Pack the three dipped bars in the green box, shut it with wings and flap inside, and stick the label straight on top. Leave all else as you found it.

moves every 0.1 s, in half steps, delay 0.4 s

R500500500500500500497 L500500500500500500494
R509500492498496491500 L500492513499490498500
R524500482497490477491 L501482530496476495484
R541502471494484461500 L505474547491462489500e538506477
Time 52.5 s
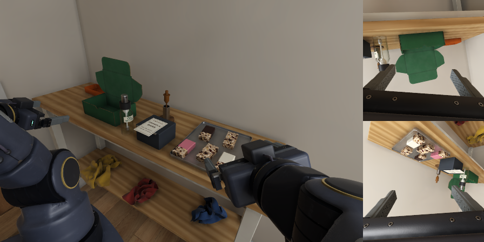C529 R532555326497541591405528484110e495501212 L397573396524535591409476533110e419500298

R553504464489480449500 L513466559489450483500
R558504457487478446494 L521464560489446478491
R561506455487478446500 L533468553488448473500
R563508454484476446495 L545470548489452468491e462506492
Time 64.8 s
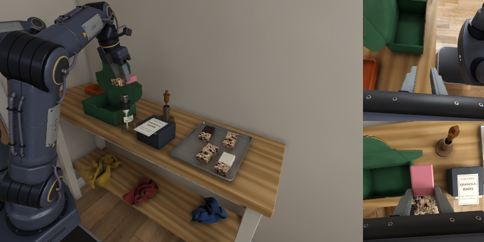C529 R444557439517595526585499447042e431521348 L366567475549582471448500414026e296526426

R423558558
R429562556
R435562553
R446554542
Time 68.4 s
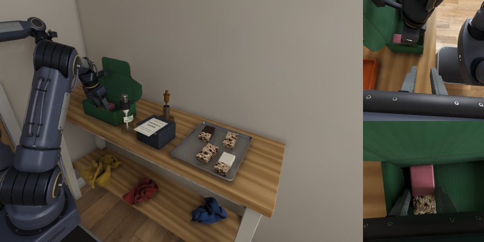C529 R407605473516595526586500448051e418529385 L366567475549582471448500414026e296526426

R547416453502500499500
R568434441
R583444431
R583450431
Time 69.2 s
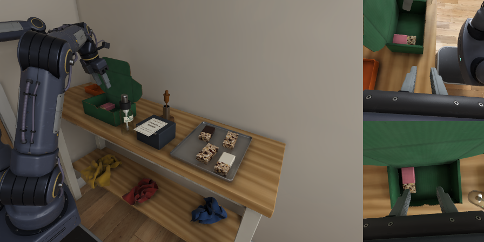C529 R419572460516595527586500449051e424522367 L366567475549582471448500414026e296526426

R591472425
R593478424
R592484427
R594488428
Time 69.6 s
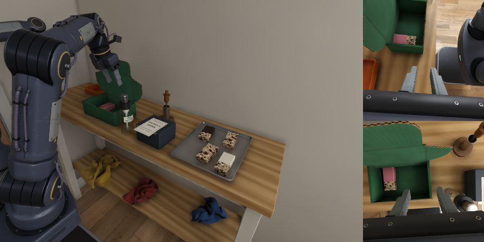C529 R436563446516595528586501449056e429520352 L366567475549582471448500414026e296526426

R596492431500502497500
R599498432
R597502433
R597508436
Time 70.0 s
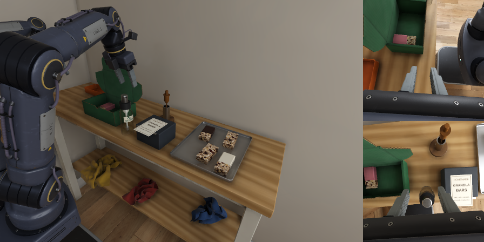C529 R455559431516595528586501448056e432521339 L366567475549582471448500414026e296526426

R597514438502500499500
R600518439
R598522440502502499500
R595528442
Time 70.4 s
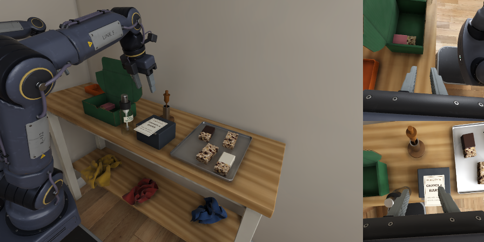C529 R475558417517595528585500448056e432521332 L366567475549582471448500414026e296526426

R597534441
R597538441
R595542442502500499500
R594546444
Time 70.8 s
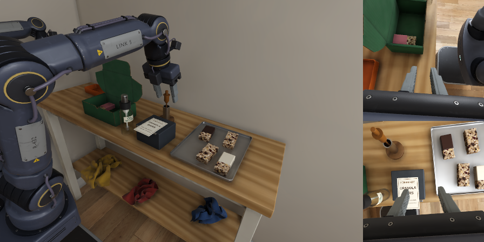C529 R497563403517594528585500447056e433522332 L366567475549582471448500414026e296526426

R591550443502502499500
R588552446
R586556447
R583556450
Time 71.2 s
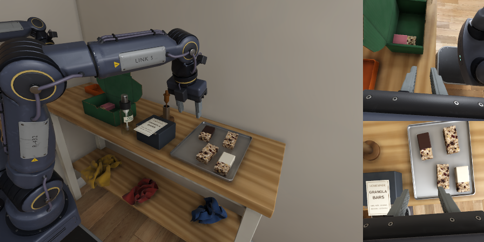C529 R515570393517594529585501447056e437523337 L366567475549582471448500414026e296526426

R567548458500500497500
R550536469
R526518484
R508506494
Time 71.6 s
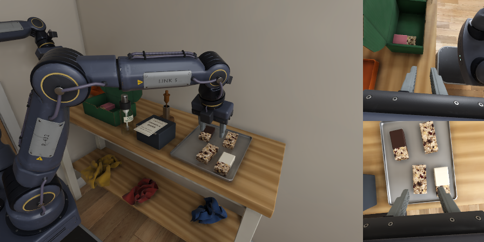C529 R533581382518594529585501447056e447527345 L366567475549582471448500414026e296526426

hold
hold
hold
R499498498
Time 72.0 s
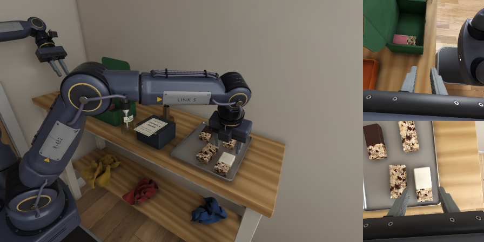C529 R544589375518594529585500447056e456533347 L366567475549582471448500414026e296526426

R497498500
hold
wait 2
R500516503
R502536506500498500500
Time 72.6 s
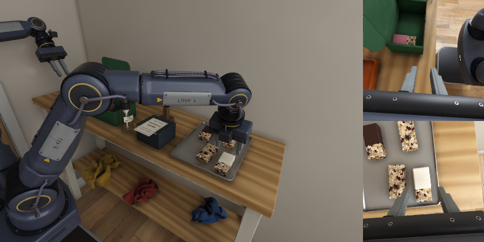C529 R544589375519594529585500447056e456533347 L366567475549582471448500414026e296526426

R502556509500496500500
R502560509500496500497
R501556507
R501546504
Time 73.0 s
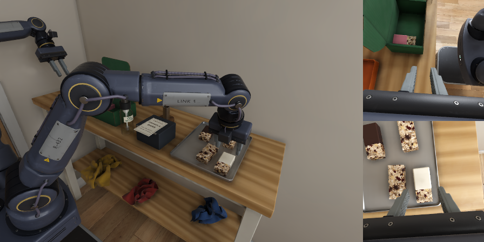C529 R544591376519594529585500447056e456533347 L366567475549582471448500414026e296526426

R501540502
R500532500502500499497
R499518498
hold
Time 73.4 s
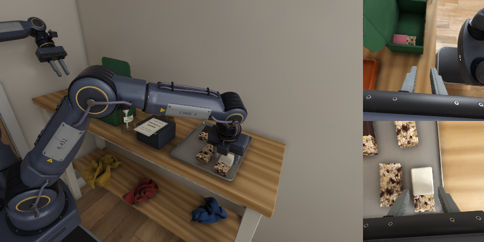C529 R545603377518594530586500449055e458535348 L366567475549582471448500414026e296526426

hold
R497498500500500500497
hold
R499498498500500500497
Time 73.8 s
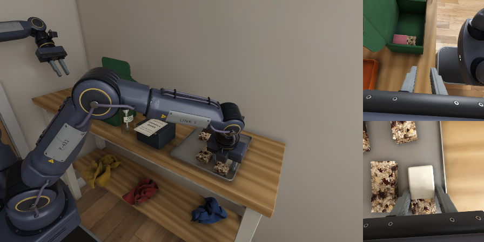C529 R545609378518594530586500449050e459536349 L366567475549582471448500414026e296526426

hold
R499498498500500500497
hold
hold
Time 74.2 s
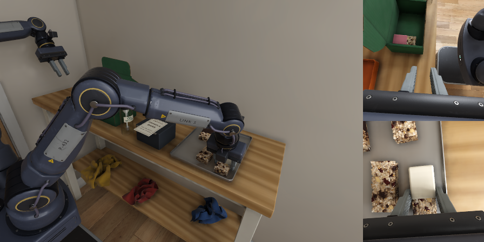C529 R545609378518594530586500449045e459536349 L366567475549582471448500414026e296526426

hold
R498470501500500500497
R496440501
R479420509
R460420520
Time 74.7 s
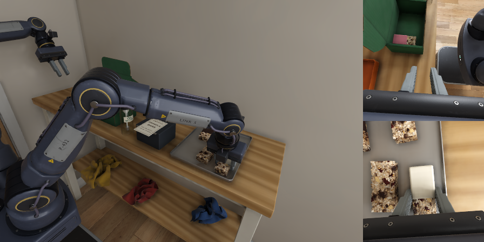C529 R545609378518594530586500449044e459536349 L366567475549582471448500414026e296526426

R434434539
R414448550
R404456556
R404454553
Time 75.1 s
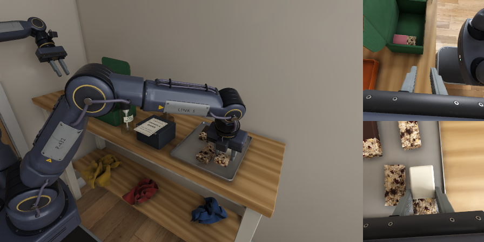C529 R543598379518594530586500448043e457534348 L366567475549582471448500414026e296526426

R405450552
R405446552
R407446553
R408444552
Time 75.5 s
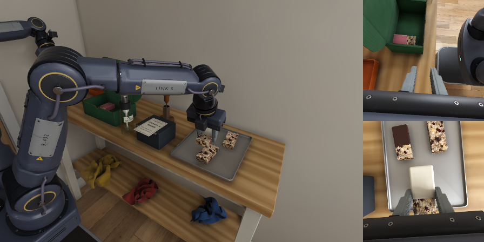C529 R524586391518594530586500448043e441524341 L366567475549582471448500414026e296526426

R408444552
R408444552
R407444553
R407446553
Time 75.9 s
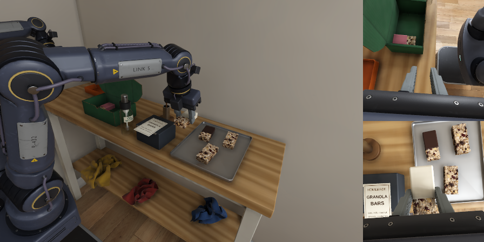C529 R507576401518594530586500448043e435522335 L366567475549582471448500414026e296526426

R405452555
R406458556
R403464562
R402470563
